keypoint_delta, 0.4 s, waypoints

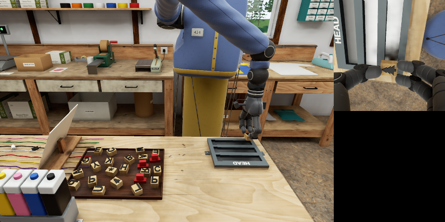R 362 492 762, 0 99 -11, 2 11 99, 26, tips 0 -26 159, 15 23 160, -15 23 161. Base. Camera 554, 0 44 90, 100 0 0

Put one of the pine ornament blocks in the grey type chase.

R500502501500502512500498484t500506497i500495498m500495498 B500500499
